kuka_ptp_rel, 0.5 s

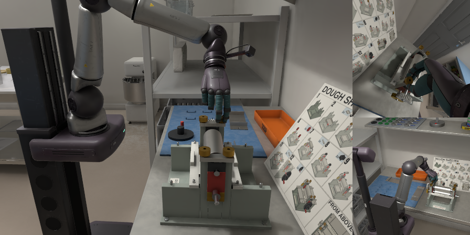R joints 34 21 38 94 -52 77 107, 510 -140 186, 0 0 -100, 3 -100 0, 13, tips 10 32 124, 24 60 125, 5 60 125, -9 41 57, -21 41 52. Torso joints 575. Base. Camera 450 -843 439, -9 94 -34, 100 8 -2

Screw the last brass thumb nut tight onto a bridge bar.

PTP_REL {A1 -7.15, A2 7.41, A3 -5.51, A4 -10.94, A5 5.02, A6 16.58, A7 18.14}
GRIP(0.1)
SET_thumb({thumb_x 2.2, thumb_y 0.3, thumb_z -1.0})
SET_index({index_x 0.0, index_y -0.9, index_z -1.2})
SET_middle({middle_x -0.1, middle_y 1.1, middle_z 0.6})
SET_ring({ring_x -0.5, ring_y 3.3, ring_z -2.1})
